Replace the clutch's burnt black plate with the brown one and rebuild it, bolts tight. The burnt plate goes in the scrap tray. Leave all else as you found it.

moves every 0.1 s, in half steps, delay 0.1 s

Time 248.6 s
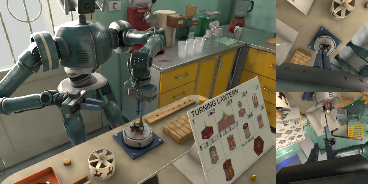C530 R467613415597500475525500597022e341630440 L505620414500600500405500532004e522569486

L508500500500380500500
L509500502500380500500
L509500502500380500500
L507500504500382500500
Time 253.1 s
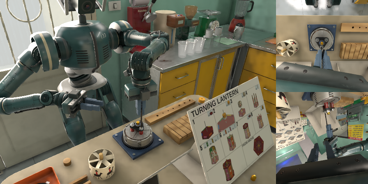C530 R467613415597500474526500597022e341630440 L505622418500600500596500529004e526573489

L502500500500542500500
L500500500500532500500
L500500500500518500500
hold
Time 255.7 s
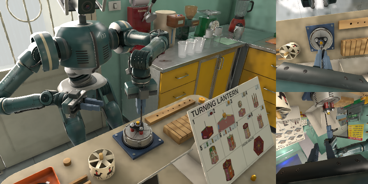C530 R467613415597500475525500597022e341630440 L505621418500600500596499529004e526572489

hold
hold
L494500500500452500500
L489498497500406500500
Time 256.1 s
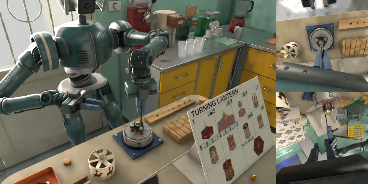C530 R467613415597500475525500597022e341630440 L504620418500600500591500541004e526572488

L486496495500386500500
L486496495500386500500
L488496495500386498500
L490496492500384498500
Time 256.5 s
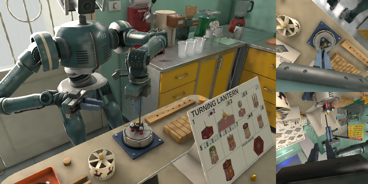C530 R467613415597500474526500597022e341630440 L502620416500600501530499595004e523571487

L492498492498384499500
L494498493498384500500
L495498495500384500500
L497498497500384500500
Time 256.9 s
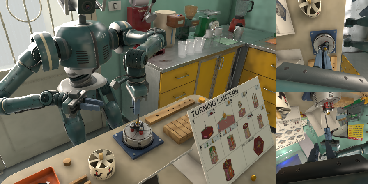C530 R467613415597500474526500597022e341630440 L500619415500600500448500586004e521569486

L498498499500384498500
L500498500500386498500e496484501
L500498500500386500500
L500498502500384500500
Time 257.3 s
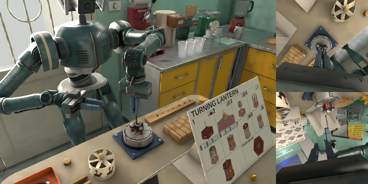C530 R467613415597500474526501597022e341630441 L500619415500600500402500519004e521567486

L503498503500384500500
L501498506500384498500
L500500510500384498500
L499500513500384500500
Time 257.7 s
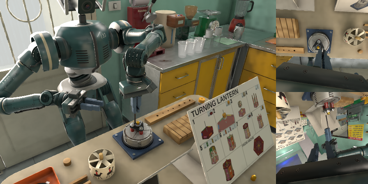C530 R467613415597500475525500597022e341630441 L500619416500600500421500438004e521565487

L499500513500384500500
L499500511500384500500
L495500514500386500500
L495500514500384498500
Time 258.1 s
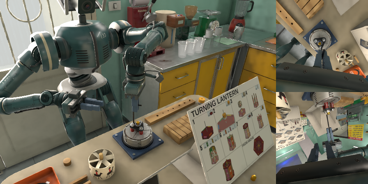C530 R467613415597500475525500597022e341630441 L500619419500600500494500400004e523562489

L491500515500384500500e498474509
L493500512500392500500
L496498507500432500500
L499500502500474500500
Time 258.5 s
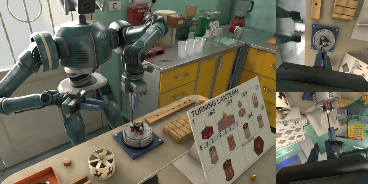C530 R467613415597500475525500597022e341630440 L498618421500600500560500420004e523557491

hold
hold
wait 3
L498504500
L498508500500498500500
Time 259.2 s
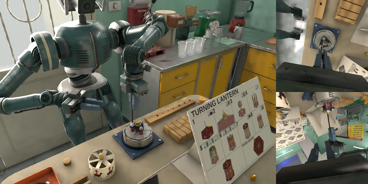C530 R467613415597500475525500597022e341630440 L498619421500600500562500422004e523558491

L498510500
L500508500
L500506500
L500504500
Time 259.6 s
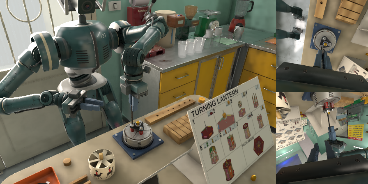C530 R467613415597500475525500597022e341630440 L498620421500600500563500422004e523558491

L500506500
L500506500
hold
hold
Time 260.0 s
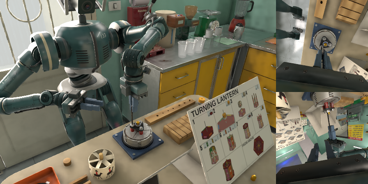C530 R467613415597500475525501597022e341630440 L498621421500600500563500422004e523558491

L501502498502546500500
L502500493502594500500
L502500491500616502500
L500500492500616502500
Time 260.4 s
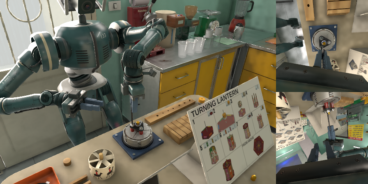C530 R467613415597500474526500597022e341630440 L498621420500600500513500401004e523561490

L498500492500616502500
L496500493500616500500
L494500493499616502500
L494500493500616502500
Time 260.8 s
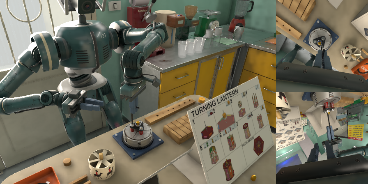C530 R467613415597500474526500597022e341630440 L498621419501600500435500424004e523565488

L493500496500616502500
L493500498500616502500
L491500498500616502500
L492500500500616502500
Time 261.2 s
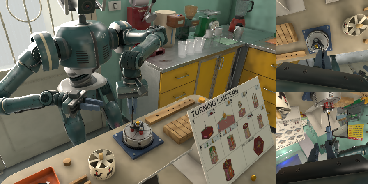C530 R467613415597500474526500597022e341630440 L496621418500600500400500499004e522568487

L492500502500616502500
L493500504499616502500
L493500506500616502500
L493500506500616502500
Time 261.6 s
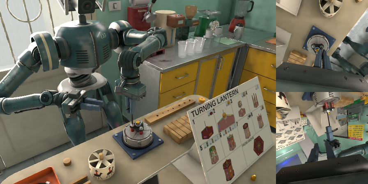C530 R467613415597500475525500597022e341630440 L495621418500600500433500575004e523570487

L496500507500616502500
L498500507500616502500e508502506
L498500509500616502500
L500500508500616500500
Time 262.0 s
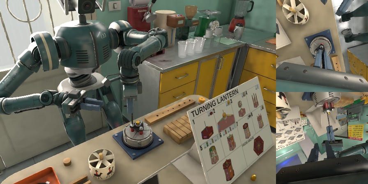C530 R467613415597500475525500597022e341630440 L494621420500600500512500599004e525571488

L502500508500616502500
L503500505502616501500
L505500505500616502500
L505500505500616500500
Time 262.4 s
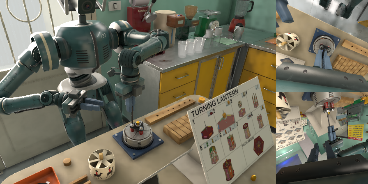C530 R467613415597500475525500597022e341630441 L495621421500600500583500556004e526572489

L507500502500618500500
L506500500500608500500
L504492499500560502500
L500486498500502502500
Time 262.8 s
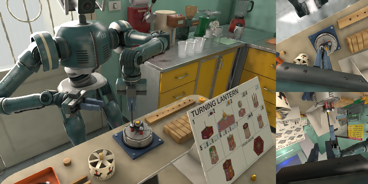C530 R467613415597500475525500597022e341630441 L497621422500600500600500491004e527574489

L494486500500442500500
L492496500500402498500
L493502498500384498500
L495500495500382500500e493486498
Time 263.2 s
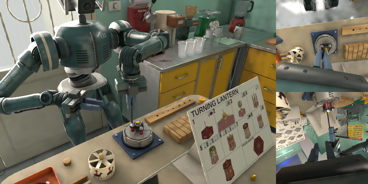C530 R467613415597500474526500597022e341630441 L495620421500600500588500548004e526572489

L494500493500380500500
L494500493500380500500
L498500492500380498500
L500500492500380498500
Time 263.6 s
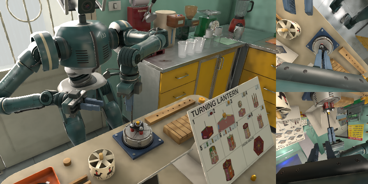C530 R467613415597500474526500597022e341630441 L494620420500600500519500598004e524570488

L500500492500380500500
L502500493500380500500
L505500495500380498500
L507500494500380498500
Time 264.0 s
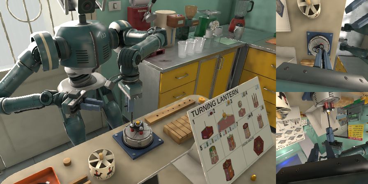C530 R467613415597500474526500597022e341630441 L495620419500600501436500577004e523568487

L507498494500382498500
L507500496500382498500
L508500500500380498500
L508500500498380500500e501484506
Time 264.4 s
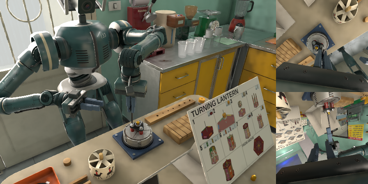C530 R467613415597500474526500597022e341630441 L496620418500600500400500501004e522567487

L509500502498380500500
L507500504500380500500
L508498506502380500500
L506498507501380498500
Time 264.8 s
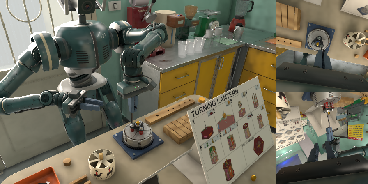C530 R467613415597500475525500597022e341630440 L498620419500600500435500424004e523564489

L502500508500380498500
L502500508500382498500
L500500508500382500500
L500500508500388500500
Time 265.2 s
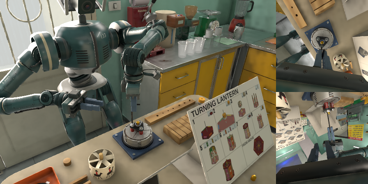C530 R467613415597500475525500597022e341630440 L498620420500600500517500401004e523561490

L499502504500428500500
hold
L498506500
L500506500500500500500
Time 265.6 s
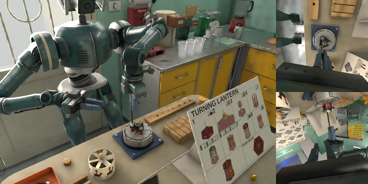C530 R467613415597500475525500597022e341630440 L498620421500600500547500412004e523559490

L500508500
L500508500
hold
hold
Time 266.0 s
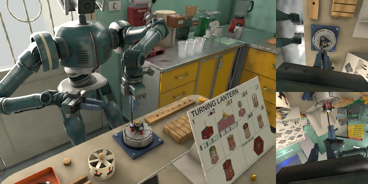C530 R467613415597500475525500597022e341630440 L498621421500600500547500412004e523560490

L501500498500550500500
L502500493500600500500
L500500492500620502500
L498500492500620502500
